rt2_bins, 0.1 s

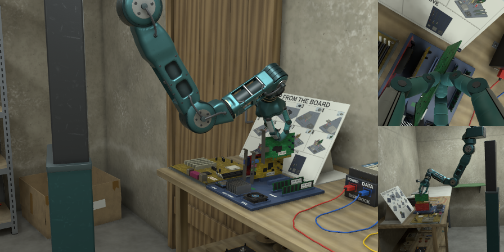R 562 118 163, 41 12 -90, 27 -96 -1, 0, tips 0 -9 152, 6 3 151, -5 3 152. Base. Camera -142 -1293 522, 26 94 -21, 96 -27 0

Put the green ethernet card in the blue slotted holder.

0 124 127 115 128 128 128 193 128 128 128 128 128 128 128 128 128 128 128 128
